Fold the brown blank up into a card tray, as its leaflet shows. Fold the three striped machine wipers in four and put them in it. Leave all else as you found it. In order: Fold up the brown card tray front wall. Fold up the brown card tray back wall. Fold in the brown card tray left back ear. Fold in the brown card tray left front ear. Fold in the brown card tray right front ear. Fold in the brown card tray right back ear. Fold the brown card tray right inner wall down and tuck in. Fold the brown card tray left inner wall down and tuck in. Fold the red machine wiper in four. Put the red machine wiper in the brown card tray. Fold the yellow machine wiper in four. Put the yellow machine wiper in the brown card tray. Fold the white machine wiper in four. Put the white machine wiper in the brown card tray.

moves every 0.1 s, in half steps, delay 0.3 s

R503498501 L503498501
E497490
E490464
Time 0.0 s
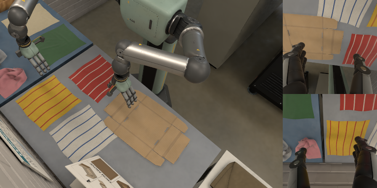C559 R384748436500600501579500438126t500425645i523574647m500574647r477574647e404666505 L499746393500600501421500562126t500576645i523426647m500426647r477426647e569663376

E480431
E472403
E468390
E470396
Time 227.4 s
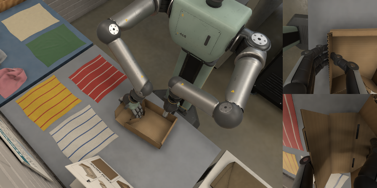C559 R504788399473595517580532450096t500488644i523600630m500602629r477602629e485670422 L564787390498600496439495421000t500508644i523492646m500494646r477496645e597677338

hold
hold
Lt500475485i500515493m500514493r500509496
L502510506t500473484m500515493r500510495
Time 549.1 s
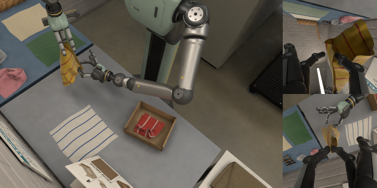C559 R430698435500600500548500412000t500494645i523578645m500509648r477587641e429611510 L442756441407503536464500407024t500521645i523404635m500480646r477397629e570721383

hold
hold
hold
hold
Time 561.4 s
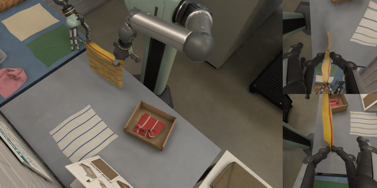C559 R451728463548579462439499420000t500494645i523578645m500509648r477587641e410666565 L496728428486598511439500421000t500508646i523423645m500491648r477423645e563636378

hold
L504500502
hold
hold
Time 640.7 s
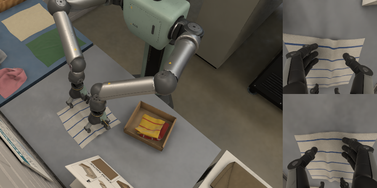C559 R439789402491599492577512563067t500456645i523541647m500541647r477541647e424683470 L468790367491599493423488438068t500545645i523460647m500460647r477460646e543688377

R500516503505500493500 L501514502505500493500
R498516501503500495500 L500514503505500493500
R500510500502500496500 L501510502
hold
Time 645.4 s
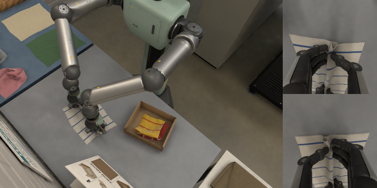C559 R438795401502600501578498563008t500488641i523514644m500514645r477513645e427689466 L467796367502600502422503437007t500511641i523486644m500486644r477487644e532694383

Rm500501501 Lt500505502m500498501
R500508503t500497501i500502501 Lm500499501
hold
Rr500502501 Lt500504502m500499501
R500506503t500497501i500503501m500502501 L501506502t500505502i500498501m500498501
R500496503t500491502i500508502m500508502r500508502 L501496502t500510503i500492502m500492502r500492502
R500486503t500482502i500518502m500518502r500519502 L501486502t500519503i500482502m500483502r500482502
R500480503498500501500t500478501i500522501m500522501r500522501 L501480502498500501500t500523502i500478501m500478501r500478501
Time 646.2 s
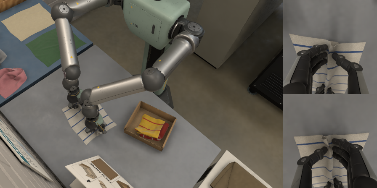C559 R438795401501600501578498563012t500485643i523514645m500514645r477513645e427689466 L467795366502600502422503437011t500514643i523486645m500486646r477487646e532694383

R502480503495500504500t500482501m500518500r500519500 L502480503495500504500t500519500m500482499r500482499
R502484503495500507500t500488500r500511499 L505486503495500507500i500490499r500489499
R501490502493500508500 L504490502493500508500
R500492500492500509500i500502500 L502492499492500509500
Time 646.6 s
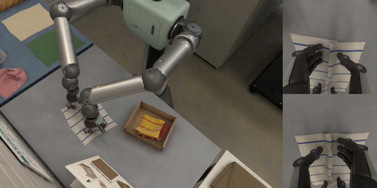C559 R438792401501600501578499563045t500468645i523532647m500531647r477531648e426688466 L466793366501600501422502437046t500532646i523468647m500469648r477469648e533692382

R500492500492500509500 L500492500493500511500t500501500
R499492498493500511500 L500494500491500512500
R499494498493500511500 L501494502490500510500
R501498502492500509500 L500496503492500509500
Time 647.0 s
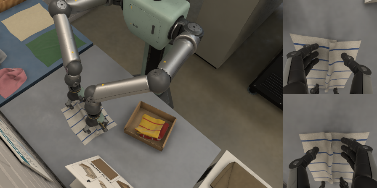C559 R438790401495600495577507563061t500460645i523538647m500538647r477538647e425685468 L467791366495600496422494437061t500540645i523462647m500461646r477462647e537690379

R500498503490502510500 L500496500493500511500
R500498503490502510500 L501498502491500512500
R501498502492500509500 L501500502490500510500
R504500502493500511500 L502500503492500509500
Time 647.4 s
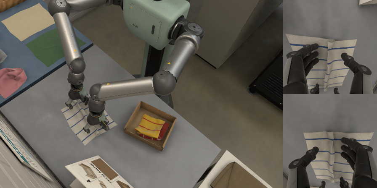C559 R437790400488599490577516562061t500460645i523538647m500539647r477539647e424684469 L466790366488599490423484438062t500540645i523462646m500461646r477462647e543689377

R502502503493500511500 L504502502493500508500
R504502505493500508500 L504502502493500508500
R502502503493500508500 L504504505493500508500
R502504503493500508500 L504504505495500509500
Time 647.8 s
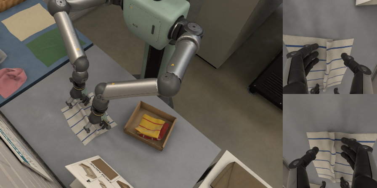C559 R437789400481597484576525561061t500460645i523538647m500539647r477539647e424683470 L466790366481597484425476439062t500540645i523462646m500461646r477462647e547689375

R502504503495500507500 L504504505493500508500
R502502503
R502500503
hold
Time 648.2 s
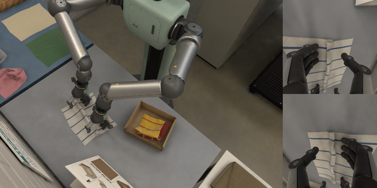C559 R437790400475594479574533559061t500460645i523538647m500539647r477539647e424684470 L466791366475595480427467440062t500540645i523462646m500461646r477462647e551690373

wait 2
R501500502
R498502501 L501500502
R498504501 L500502500
hold
R500504500 L498502501
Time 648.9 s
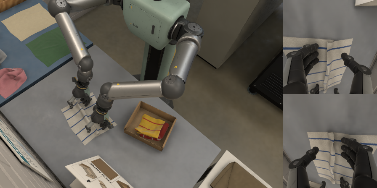C559 R438791400474594479573534559061t500460645i523538647m500539647r477539647e424684469 L466791366474594478427466441062t500540645i523462646m500461646r477462647e552690373

L500502503
R504504505i500501500 L504504505
R506504508m500501500 L507504505
R510504510i500502500 L511504507m500500501
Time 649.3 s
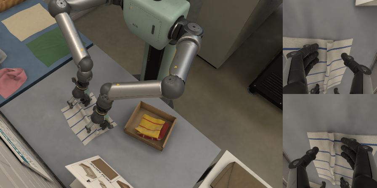C559 R437791400474594479573534559061t500460645i523538647m500538647r477539647e424684469 L466792366474594478427466441062t500540645i523462646m500461646r477462647e551691373

R511506511i500503500m500502500 L513504510
R513506513 L513504513i500498501r500497501
R513506513m500503500 L513506513i500497501m500497501r500496501
R512508516i500505501m500504500 L514506514
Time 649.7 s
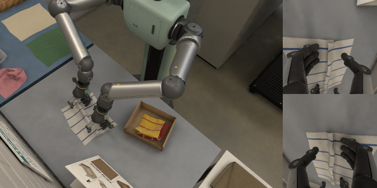C559 R438792401474594479573534559059t500460645i523536646m500537647r477538646e424684469 L467792367474594478427466441060t500540645i523463646m500463646r477464646e552691373

R512508516r500503501 L514508514m500496501r500495501
R514510517i500506501m500505501 L515508516i500496500m500495500r500494500
R515510519i500507501r500504501 L515510516
R513510520i500508501m500506501r500505501 L514510517i500495500m500494500r500493500
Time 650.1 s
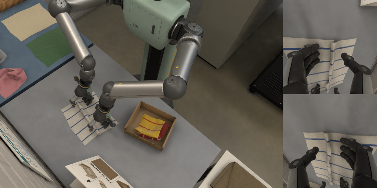C559 R440792403474594479573534559059t500460645i523536646m500536646r477536646e424684469 L469792369474594478427466441059t500540645i523464647m500464647r477464647e554691372

R512510521r500506501 L513510520i500495501
R511512524i500509502m500507501 L513510520i500494501m500493501r500493501
R511512524i500510502r500507501 L515512522r500493501
R510512523m500508501 L513512523i500494501r500493501
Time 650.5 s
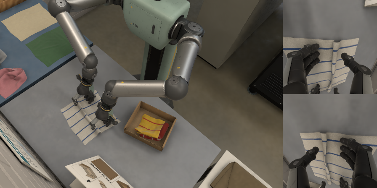C559 R443792406474594479573534559059t500460645i523535646m500536646r477536646e424684470 L472792372474594478427466441059t500540645i523464646m500464646r477464646e555691372

R510512523i500511501m500508501r500507500 L513512523i500493501m500493501r500492501
R509514524i500512501m500508501r500508500 L512512521
R510514525 L512512521m500492501
R510512525i500512501m500508501 L510512523i500493501r500492501
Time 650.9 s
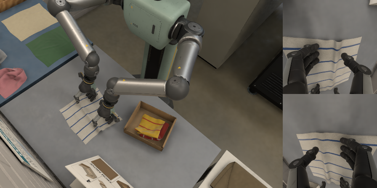C559 R445792409474594479573533559059t500460645i523535646m500537646r477536647e423684471 L474792375474594478427466441060t500540645i523463646m500463646r477463646e556691371

R509512524i500513501 L509512521r500492501
R505512522m500508501 L509512521i500493501r500492501
R505512522 L508512519r500492501
R505512522i500512501 L508510519
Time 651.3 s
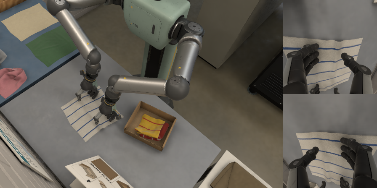C559 R447792413474594479574533559060t500460645i523536646m500537646r477539646e422684472 L475792379474594478427466441060t500540645i523462647m500463646r477462646e556690371

R503512520r500504501 L505510519m500493500r500492501
R502510519i500512501r500503501 L505510516i500493500
R501510517m500508500 L504510515
Rm500507500r500502501 L503510510
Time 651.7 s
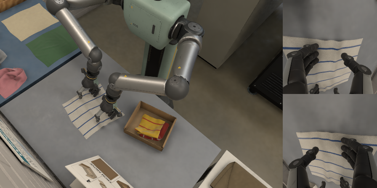C559 R448791417474594479574533559061t500460645i523538647m500538647r477540646e421684473 L477792383474594479427466441062t500540645i523462647m500461647r477461647e555690372

Rm500506500 Li500495500
Ri500510500m500505500r500501500 Lm500496501
Rm500504500r500501500 Lm500497501
Rm500503500 Li500497501r500494501
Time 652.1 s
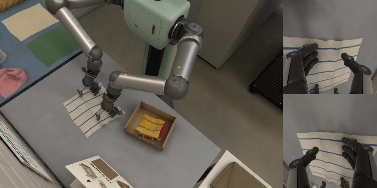C559 R448791419474594479574533559063t500460645i523540647m500541647r477541647e420683474 L477792385474594479427466441064t500540645i523460647m500459646r477461647e555690372

R501510504500500500500r500501500 L501510504502502499500m500498501
R501510504503500498500i500509501m500502501r500500501 L501510504505500496500i500498501
R500510503505500493500i500508501r500499500 L501508504505500493500
R498508504507500489500 L501508502508500491500i500498500m500498500
R498508504509500488500i500507501m500502501 L500508500509500488500m500499500r500495500
R498508501510500487500m500501500 L500508500510500487500i500499500r500496500
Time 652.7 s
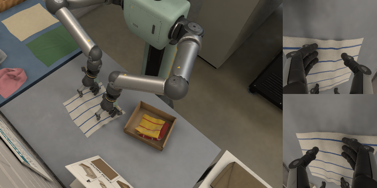C559 R448791419476595481574531560063t500460645i523540646m500541646r477540647e420684474 L477792385476595481426469440063t500540645i523460647m500460647r477460647e555690372

R500510500510500487500i500505501 L500508500512500486500
R500508500510500487500i500504501m500499500 L500508500512500486500i500501500m500501500r500498500
R500508500510500484500i500503501m500499500r500499500 L498506501510500484500
R498508501509500485500i500502500m500498500 L498506501509500485500r500499500
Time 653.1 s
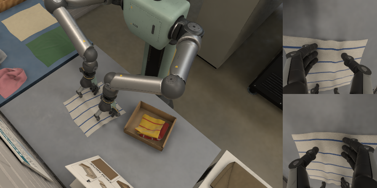C559 R448792419483598486576522561064t500460645i523542647m500541647r477539647e419684476 L477792385483598486424478439064t500540645i523459647m500459647r477459647e551690373

R498506501509500488500i500501500 L498506501509500488500i500501500m500502500r500501500
R500506500507500489500i500500499m500498500 L500506500510500490500i500502500
R502506499505500491500i500498500 L501504502507500492500r500502500
R501504502503500495500i500498500 L501504502503500495500r500502500
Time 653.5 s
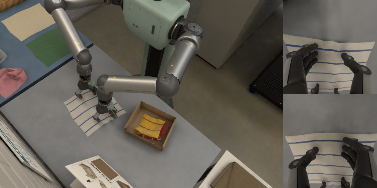C559 R447794419495600496578507562063t500460645i523543647m500541647r477539647e418686477 L476794385495600495422493437063t500540645i523460647m500460647r477458647e546691375

R501504502i500497500 L501504502r500502499
R501504502i500497500 Lr500502500
R501504502500500500500i500496500m500499500 L503504500
R501506502i500496500m500499499 L501506502r500501500
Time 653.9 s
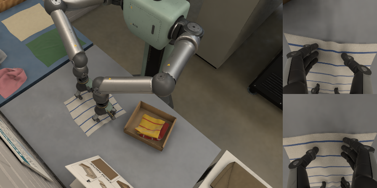C559 R447795419501600501578499563062t500460645i523542647m500539647r477538647e418688477 L476795385501600501422502437062t500540645i523461647m500461647r477459647e542692377

Lm500500499
Ri500497500 Li500501499
Ri500497500 L501506502502500499500
Rt500501500i500497500r500501500
Ri500497500
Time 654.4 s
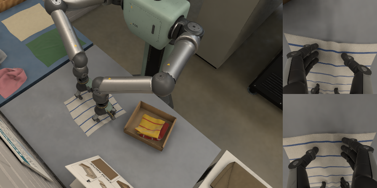C559 R447795419501600501578498562061t500459645i523540647m500538646r477538647e418688476 L476795385501600501422502437062t500540645i523461647m500461647r477461647e542692377

hold
Rm500501501
Rt500502500i500497500m500498501r500498500 Lt500498500i500502500m500502500r500502500
Rt500505500i500495500m500495500r500495500 Lt500495500i500505500m500505500r500505500
hold
Ri500495500m500495500r500495500 Li500505500m500505500r500505500
Rt500505500i500495500m500495500r500495500 Lt500495500i500504500m500504500r500505500
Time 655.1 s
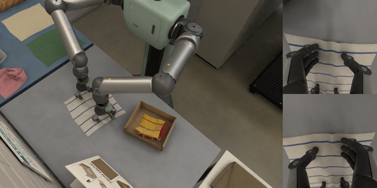C559 R447795419501600501578499562061t500460645i523538646m500538647r477538647e418688476 L476795385501600501422502437061t500540645i523462646m500461646r477461646e542692377

Rt500505500 Lt500495500m500504500r500505500
Rt500505500
Rt500505500r500498500 Lt500495500
Rt500501500i500500501r500499500 Li500502500m500502500r500502500
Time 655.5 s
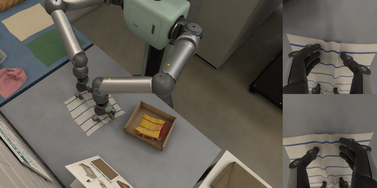C559 R447795419501600501578499562053t500462645i523533646m500533646r477533647e418688476 L476795385501600501422502437053t500537645i523468646m500467646r477466646e542692377

Rt500507499i500497500m500496500r500496500 Lt500490498i500505499m500505499r500505499
Rt500514497i500493499m500493499r500493499 Lt500484497i500509499m500508499r500508499
Rt500518496i500491498m500491498r500491498 L503504500t500484497i500509499m500508499r500509499
Ri500491498m500492498r500491498 Lt500490498
Rt500506499i500495500m500495500r500495500 Lt500497500i500504500m500504500
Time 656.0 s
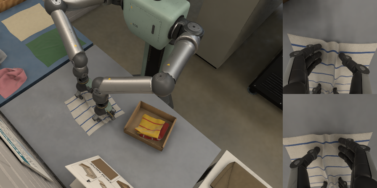C559 R447795419501600501578499563048t500464645i523531646m500530646r477530647e418688476 L476795385501600501422502437045t500533644i523470646m500471646r477471646e542692377

Rt500500501 L501502502t500501502
Rr500499501 Lt500503502i500501501
Rt500497502i500499501m500499501 Lt500503502m500501501r500501501
hold
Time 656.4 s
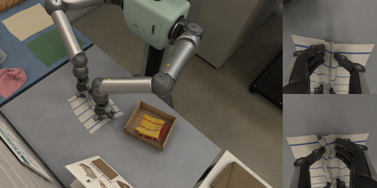C559 R448795419502600501578498563024t500480642i523522644m500521645r477521645e418688476 L476795385502600502422503437024t500519642i523479645m500478645r477479645e542692377

Rt500497501i500500501m500500501r500500501 Lt500503502
Rt500497501
Lt500503501
Ri500500501
hold
Rt500498501
Rt500500501i500499500m500499500r500499500 Lt500501501i500502500m500501500r500502500
Rt500506499i500496500m500496499r500496499 Lt500496499i500504499m500504499r500504499
Rt500511496i500493498m500493498r500493498 Lt500490497i500507498m500507498r500507498
Rt500514495i500492498m500492498r500492498 Lt500488496i500508498m500508498r500508498
Rt500512496i500493499m500493499r500493499 L501504502t500490497
